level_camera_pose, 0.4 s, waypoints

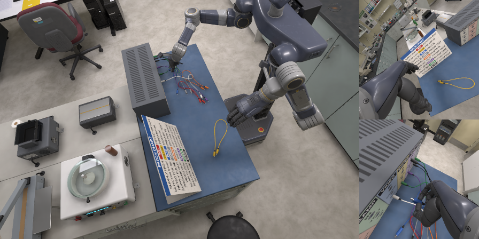R -180 1008 893, -18 95 -25, -25 20 95, 1, tips 18 35 106, 19 56 108, 6 45 62, -10 44 55, -22 42 51. L 167 734 388, 0 100 0, 96 0 27, 96, tips 15 12 123, 21 -106 124, 4 -106 125, -13 -107 122, -28 -104 102. Base. Camera 1994, -11 88 46, 99 12 0
R455752473482595475475520595001t500500500i500500500m500500500r500500500l500500500 L542683347500600500596500527096t500500500i500500500m500500500r500500500l500500500 B500500500

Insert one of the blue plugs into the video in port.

R445752471492597479482520596000t501509496i502491496m500499501r500500501l501499500
